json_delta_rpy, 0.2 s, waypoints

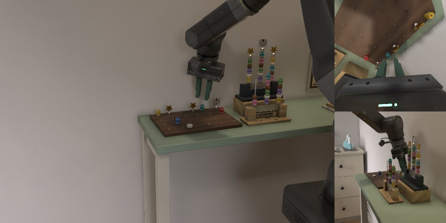R 568 216 906, 26 2 -97, 56 81 16, 21. Camera -578 575 1262, 93 -19 -33, -21 -98 -1

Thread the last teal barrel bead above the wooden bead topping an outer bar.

{"arm": {"position": {"x": -0.9, "y": -0.3, "z": -8.2}, "rotation": {"roll": 0.0, "pitch": -0.1, "yaw": 0.1}}}
